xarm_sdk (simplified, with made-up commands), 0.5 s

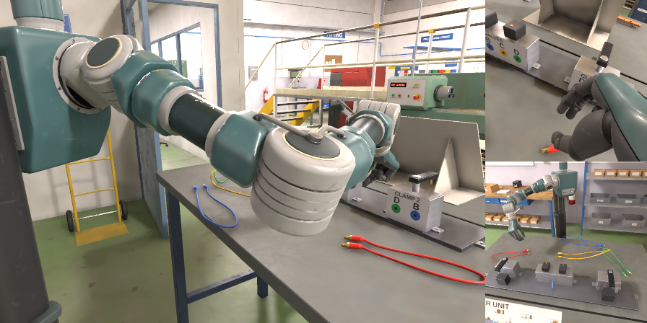R 429 -525 165, 23 36 -91, 86 -52 1, 25, tips 15 27 124, 23 67 125, 6 67 125, -10 40 66, -21 39 60. Base. Camera -349 -551 415, 89 38 -26, 39 -92 -2
arm.set_servo_cartesian([428.5, -524.6, 164.6, 179.3, -24.9, 59.2])
arm.set_gripper_position(220)
arm.move_thumb(14.9, 27.0, 124.3)
arm.move_index(23.3, 66.5, 125.5)
arm.move_middle(6.0, 67.2, 125.2)
arm.move_ring(-9.7, 39.9, 66.0)
arm.move_little(-21.5, 39.1, 59.6)
base.move(0.0, 0.0, 0.0)

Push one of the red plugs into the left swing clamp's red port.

arm.set_servo_cartesian([427.6, -524.8, 164.9, 179.3, -24.9, 59.2])
arm.set_gripper_position(219)
arm.move_thumb(14.6, 27.2, 124.9)
arm.move_index(23.3, 66.6, 125.5)
arm.move_middle(6.0, 67.3, 125.2)
arm.move_ring(-9.7, 39.9, 66.1)
arm.move_little(-21.3, 39.1, 59.6)
base.move(-90.9, -109.6, 9.6)
